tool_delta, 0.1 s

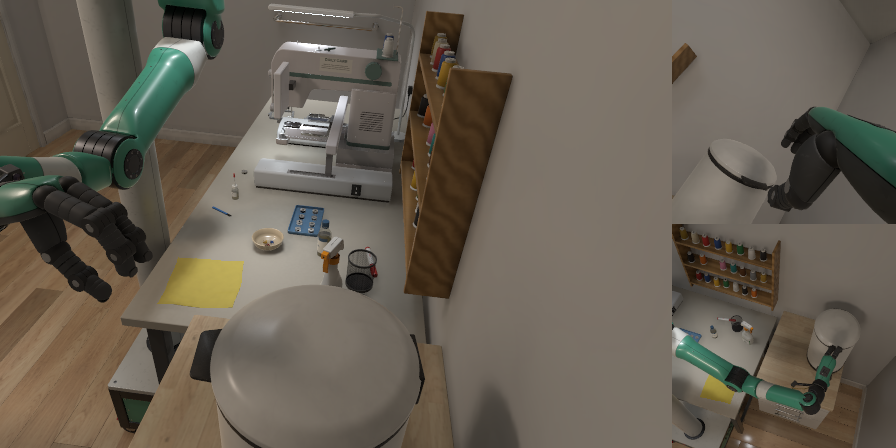R -224 344 393, 72 66 -23, 62 -75 -21, 71, tips 21 12 153, 30 104 155, 6 104 154. Camera 793, 4 56 83, 100 -7 0

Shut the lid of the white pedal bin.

done
